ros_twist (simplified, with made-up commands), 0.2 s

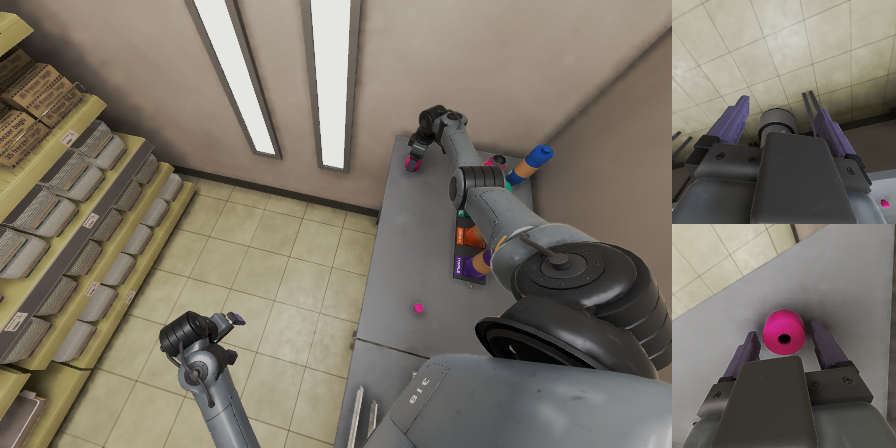R 424 -716 850, 0 0 -100, 24 -97 0, 75. L 432 167 870, 0 0 -100, 0 -100 0, 94. Base. Head -46 65. Camera 202 -43 1638, 29 -30 -91, -72 -70 0

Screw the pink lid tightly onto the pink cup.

right_twist: {linear: {x: 0.000, y: 0.000, z: -0.047}, angular: {x: 0.00, y: 0.00, z: 0.00}}
right_gripper: {position: 0.075}
left_twist: {linear: {x: 0.000, y: 0.000, z: 0.000}, angular: {x: 0.00, y: 0.00, z: 0.00}}
left_gripper: {position: 0.094}
cmd_vel: {linear: {x: 0.000, y: 0.000}, angular: {z: 0.00}}
head: {pan: 0.00, tilt: 0.00}
